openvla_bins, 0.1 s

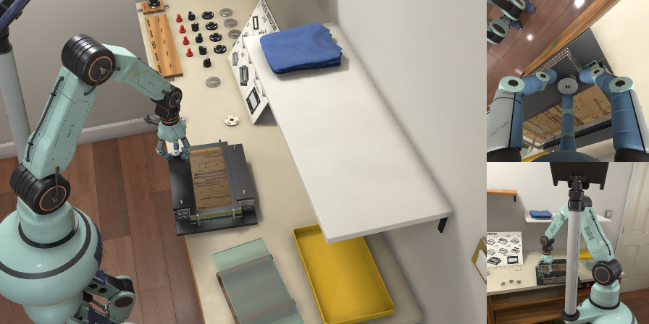R -223 -30 1947, 3 68 73, 84 -42 35, 37, tips 0 -26 147, 23 13 147, -23 13 147. Base. Camera 1491, -3 -68 -73

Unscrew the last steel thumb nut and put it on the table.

128 128 128 130 156 157 67 128 128 128 128 128 128 128 128 128 128 128 128
